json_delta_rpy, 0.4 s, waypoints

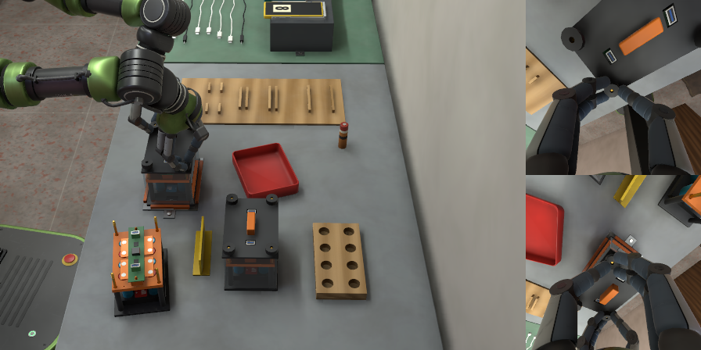R 647 -130 124, -2 -1 -100, -62 -79 2, 3, tips 0 -12 142, 12 9 146, -12 6 145. L 554 -26 118, 1 1 -100, -47 -88 -1, 10, tips 0 14 144, 12 -13 146, -12 -12 146. Base. Camera 983 -1060 1004, -14 71 -69, 98 19 0

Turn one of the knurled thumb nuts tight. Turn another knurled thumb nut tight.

{"right": {"position": {"x": 1.7, "y": -0.2, "z": -2.0}, "rotation": {"roll": 0.6, "pitch": -0.9, "yaw": -4.9}, "grip": 0.20, "thumb": {"thumb_x": 0.0, "thumb_y": -10.7, "thumb_z": 4.1}, "index": {"index_x": 0.0, "index_y": 12.7, "index_z": 0.8}, "middle": {"middle_x": 0.0, "middle_y": 15.6, "middle_z": 1.9}}, "left": {"position": {"x": -0.2, "y": -0.5, "z": 1.0}, "rotation": {"roll": -0.6, "pitch": 0.9, "yaw": -4.5}, "grip": 0.13, "thumb": {"thumb_x": 0.0, "thumb_y": 4.2, "thumb_z": -0.3}, "index": {"index_x": 0.0, "index_y": -4.0, "index_z": -0.5}, "middle": {"middle_x": 0.0, "middle_y": -3.9, "middle_z": -0.5}}, "base": {"forward": 0.1, "left": -0.1, "turn_left": 0.0}}
